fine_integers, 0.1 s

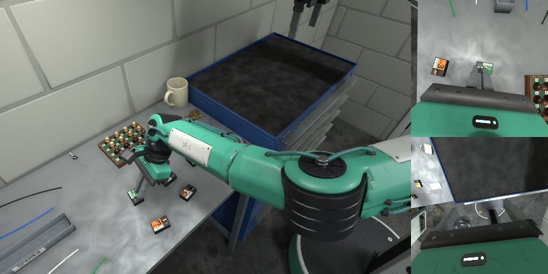R 568 108 1243, 0 0 -100, 0 -100 0, 110. L 634 700 939, 7 49 -87, 99 -16 -1, 10. Camera 260 849 1545, 47 -51 -72, -72 -70 3
56800,10801,124259,31396,7,-25,11000,63424,69955,93904,-20933,-17772,-5432,979

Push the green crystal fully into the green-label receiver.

56820,10799,124239,31406,2,-14,11000,63400,70100,93726,-21285,-17436,-5506,579
